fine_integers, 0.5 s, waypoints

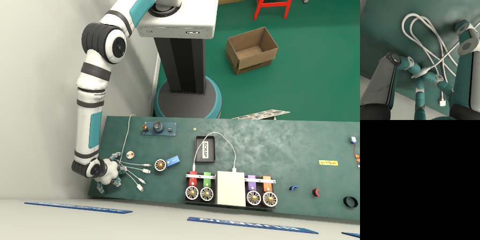R 738 -166 809, 1 -2 -100, 17 98 -1, 10, tips 0 -13 132, 93 -28 143, 8 11 132, -8 11 132, -88 -27 145. Base. Camera 775 255 1681, -36 -18 -92, -16 98 -13
73810,-16584,80861,2739,31186,-222,1030,0,-1281,13242,9320,-2765,14300,827,1060,13240,-771,1071,13241,-8831,-2720,14531,0,0,0

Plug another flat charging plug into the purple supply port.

73627,-16707,80383,2728,31241,-76,2013,0,-1921,13207,9603,-2970,14135,1197,1589,13233,-1131,1592,13200,-9359,-2959,14266,5,1,0
